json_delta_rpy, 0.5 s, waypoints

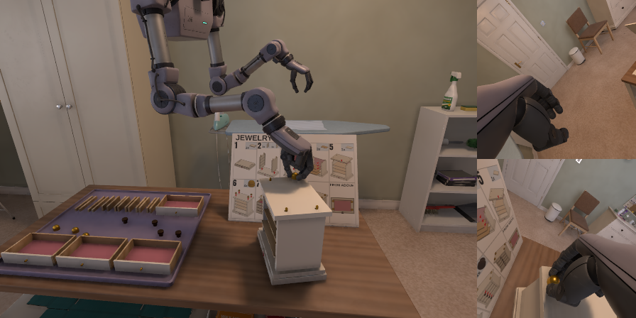R 504 -315 1028, -1 1 -100, 100 -9 -1, 11, tips 15 33 124, 21 59 126, 5 59 125, -12 41 57, -27 39 53. L 447 300 1191, 11 6 -99, -99 8 -10, 25, tips 15 -27 124, 22 -67 125, 5 -66 125, -13 -67 122, -32 -68 110. Base. Camera 575 -1016 1329, -30 89 -35, 95 31 -2

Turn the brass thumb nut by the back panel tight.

{"right": {"position": {"x": 1.0, "y": -1.6, "z": 0.1}, "rotation": {"roll": -0.5, "pitch": -0.3, "yaw": -62.0}, "grip": 0.00, "thumb": {"thumb_x": 3.0, "thumb_y": 16.1, "thumb_z": -5.1}, "index": {"index_x": -1.0, "index_y": -13.0, "index_z": -4.0}, "middle": {"middle_x": 0.0, "middle_y": -8.0, "middle_z": -3.7}, "ring": {"ring_x": 0.0, "ring_y": 1.2, "ring_z": -1.0}, "little": {"little_x": -0.1, "little_y": 1.2, "little_z": -2.0}}, "left": {"position": {"x": -0.2, "y": -0.6, "z": -0.3}, "thumb": {"thumb_x": -0.1, "thumb_y": 0.0, "thumb_z": 0.0}, "index": {"index_x": 0.2, "index_y": -0.3, "index_z": 0.6}, "middle": {"middle_x": 0.0, "middle_y": 0.2, "middle_z": -0.2}, "ring": {"ring_x": -0.3, "ring_y": 0.1, "ring_z": 0.0}, "little": {"little_x": 0.0, "little_y": -0.2, "little_z": 0.0}}, "base": {"forward": -0.1, "left": -0.2, "turn_left": 0.0}}
